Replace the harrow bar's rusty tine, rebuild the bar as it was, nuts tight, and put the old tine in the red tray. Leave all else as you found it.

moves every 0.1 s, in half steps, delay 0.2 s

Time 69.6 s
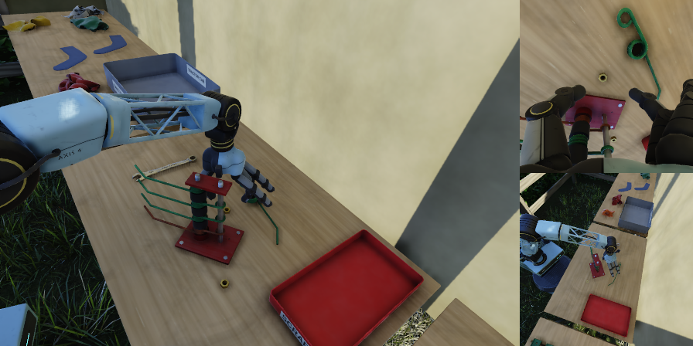C540 R490662413509600499599491486097t500442678i530625657m500562680r470624657e417566323

Rt500488497
hold
Rt500499499m500499500
R500494500500498500500t500504499m500495500
R500488500500494500500t500507499m500491500
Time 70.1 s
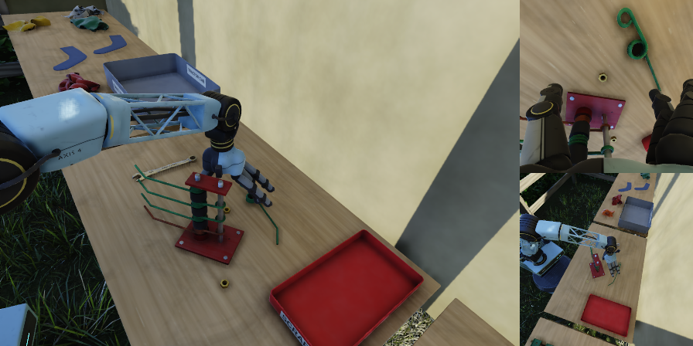C540 R490662413509600499599491486153t500409677i530625657m500589678r470624657e417566323

R500484500500492500500t500509500m500490500
R500486498500492500500t500510500m500490500
R500486498500492500500t500510500m500490500
R502484498500494500500m500489500
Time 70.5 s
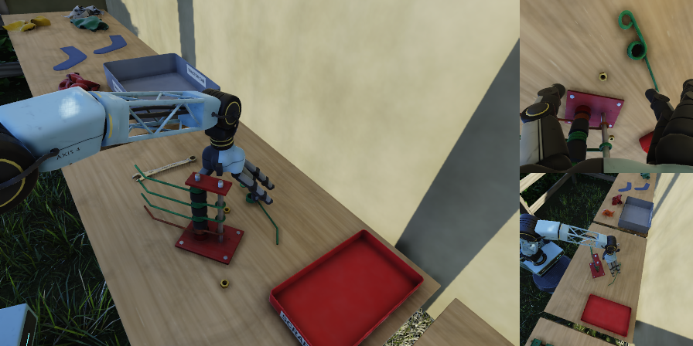C540 R490660413509600499599491489142t500415676i530625657m500581678r470624657e416566323

R502484500500494502500t500506499m500489499
R500484500500492502500t500506500m500489500
R500482500498490500500t500507500m500489500
R498476500498488500500t500508500m500489500
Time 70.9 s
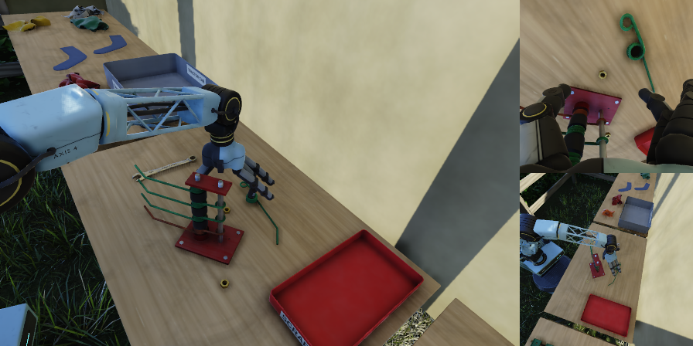C540 R491657413509600500599491495120t500425676i530625657m500568678r470624657e416565322

R500474500500486502500t500509500m500488500
R502472500500486502500t500509500m500488500
R500472500500486500500t500509500m500488500
R498474500500486500500t500509500m500495500
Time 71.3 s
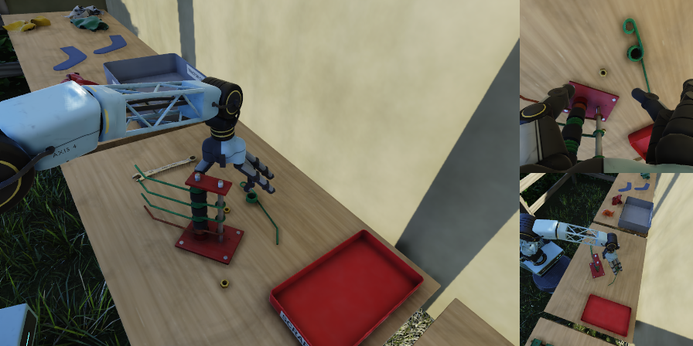C540 R490652413508600500600492503099t500433676i530625657m500555678r470624657e416565321

R500472498500486500500t500509500m500495500
R502472500500486502500t500509500m500496500
R500472500498486502500t500509500
R500472498498484502500t500510500m500498500
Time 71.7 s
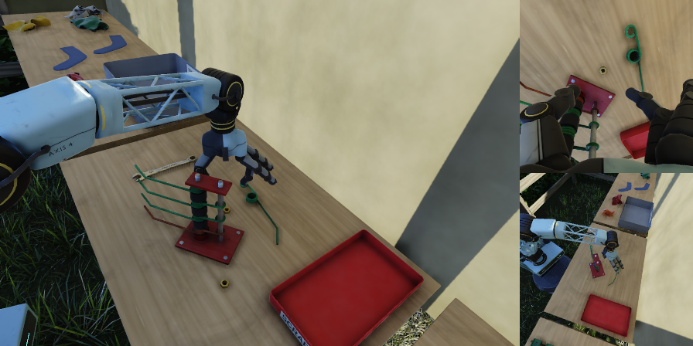C540 R491646413508600501599492513080t500442676i530625657m500545678r470624657e416564320

R500470498500484500500t500501499m500496499
R500470498500484500500t500508498i500496504m500485497r500496503
R500470498500484500500t500502500i500501500m500501500r500501500
R500472500500484502500t500501500m500503501
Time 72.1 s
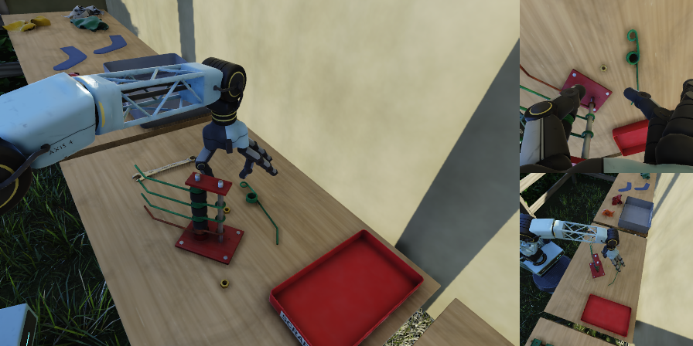C540 R490641412506600501597494523068t500451676i530625657m500542678r470624657e416564319

R500470498500486502500t500502501i500501499m500508502
R499466496498482502500i500501499
R495440483498460502500
R490414465498436502500
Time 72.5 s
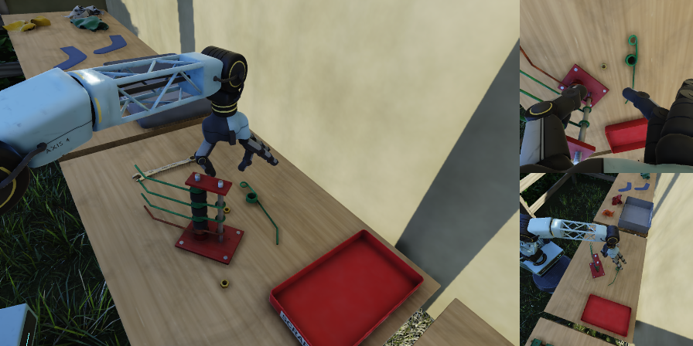C540 R490634412506600502593494535064t500454676i530624658m500540678r470625657e416564319

R479414441497424505500t500501500
R474436423497422505500
R470464414497430505500e468468433
R470486412496442503500
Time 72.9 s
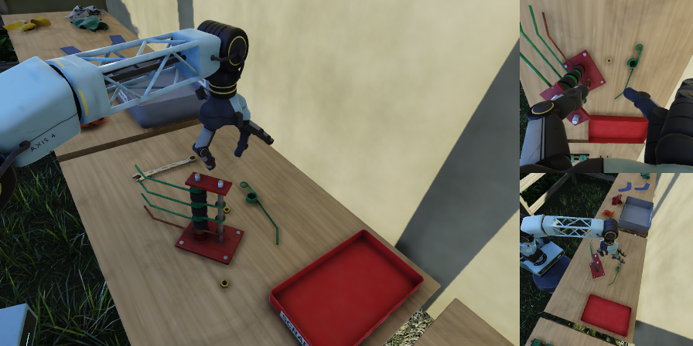C540 R488620406503600502573496569063t500456676i530623658m500541678r470625657e415561313

R475518431496460503500
R484540456496474503500
R492548479
R499544492498496500500
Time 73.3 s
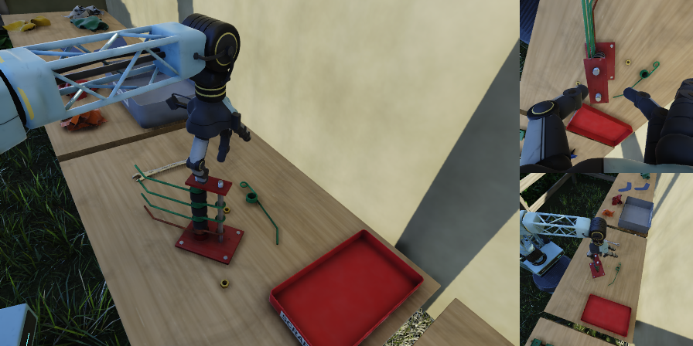C540 R482616389500600501538499593062t500456676i530623658m500541678r470625657e406555301

R500528498
hold
hold
hold
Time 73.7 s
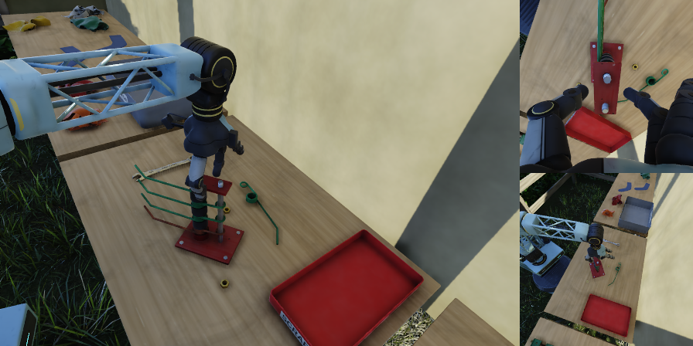C540 R481625386500600500532500595062t500456676i530623658m500541678r470625657e405554299

Rt500504500m500496500
Rt500507500m500493500
Rt500510500m500490500
Rt500512500m500489500
Rt500503499i500501499m500496499
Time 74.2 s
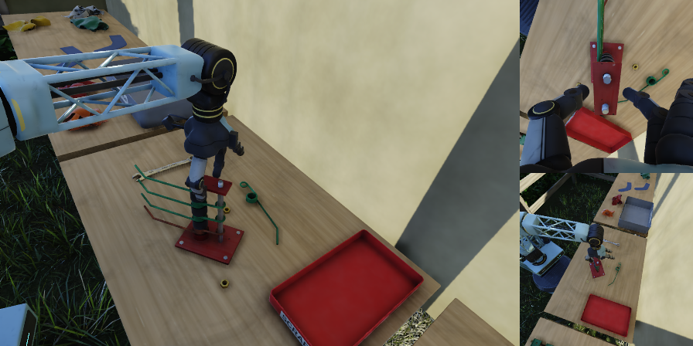C540 R481625386500600500532500595057t500458676i530623658m500539679r470625657e405554299

Rt500510497i500499501m500485495r500496504
Rt500518494i500496504m500472490r500493506
Rt500525492i500492506m500464486r500493506
R498490498i500491507r500492506
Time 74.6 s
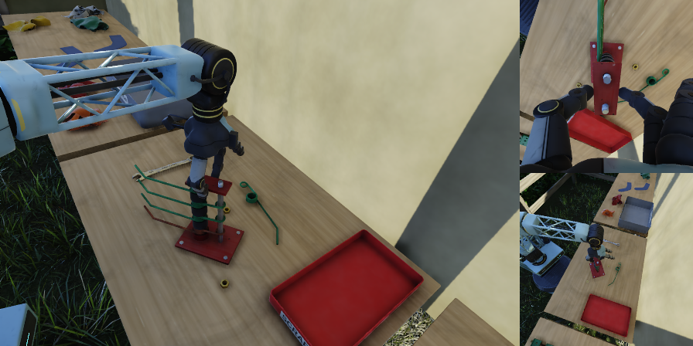C540 R481625386500600500532500595041t500466676i530623659m500530678r470624657e405554299

R498468498i500492506r500492506
R500450502500502500500i500492505r500492506
R502444510500506500500t500521493i500492505m500467487r500492505
R509456527500518500500t500520493i500492505m500468487r500492505
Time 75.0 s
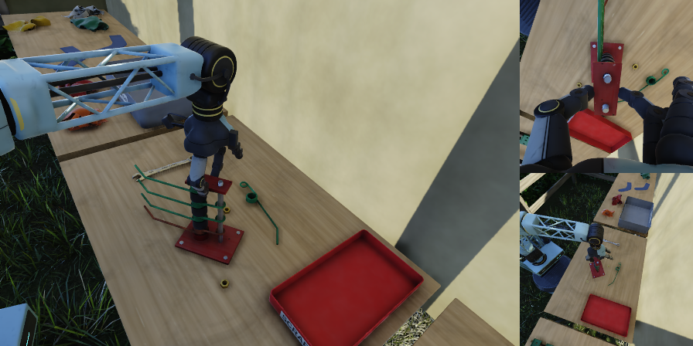C540 R481623386500600500532500595038t500468675i530614666m500529678r470615665e405554299

R517478548500534502500i500492505m500468488r500492505
R522506565500552502500t500519494i500492504m500469488r500492505
R525532571500566502500
R522552567500576500500i500496502
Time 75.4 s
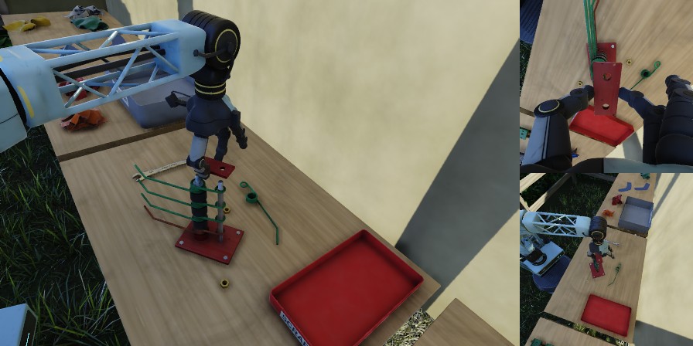C540 R482614390500600500541500591038t500468675i530605671m500529678r470606671e409556303

R518572554502582500500i500496502r500499500
R511590537502584500500
R507604519502582500500
R503616508502578500500m500470489r500497501
